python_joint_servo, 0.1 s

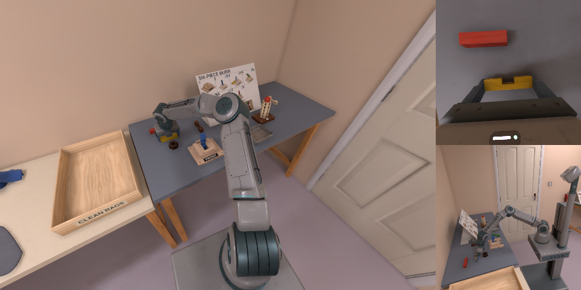R joints 21 60 56 80 -67 52 -133, 730 114 15, 34 2 -94, 6 -100 0, 95. Torso joints 461. Base. Camera -2 119 634, 65 -27 -71, -39 -92 0
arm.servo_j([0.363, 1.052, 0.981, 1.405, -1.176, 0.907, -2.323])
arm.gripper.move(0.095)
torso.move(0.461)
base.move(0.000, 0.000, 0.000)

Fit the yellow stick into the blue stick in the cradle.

arm.servo_j([0.367, 1.037, 0.992, 1.402, -1.162, 0.921, -2.334])
arm.gripper.move(0.085)
